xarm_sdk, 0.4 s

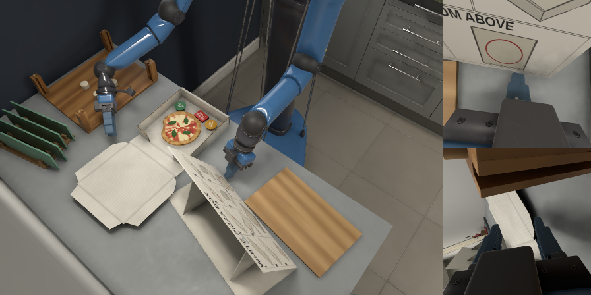R 697 -196 57, 59 65 -48, -27 -40 -88, 56. L 548 221 25, 39 -9 -91, -24 -97 -1, 0. Base. Camera 1037 616 1109, -42 -37 -83, -65 76 -1
right.set_servo_cartesian([697.3, -196.4, 56.9, -118.7, -3.6, -39.8])
right.set_gripper_position(508)
left.set_servo_cartesian([548.4, 220.9, 24.6, -179.6, -23.8, -13.9])
left.set_gripper_position(0)
base.move(0.0, 0.0, 0.0)

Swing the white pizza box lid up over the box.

right.set_servo_cartesian([697.5, -196.3, 56.8, -118.7, -3.6, -39.8])
left.set_servo_cartesian([582.5, 218.3, 24.0, -179.6, -23.8, -10.4])
base.move(-0.1, -0.1, 0.0)
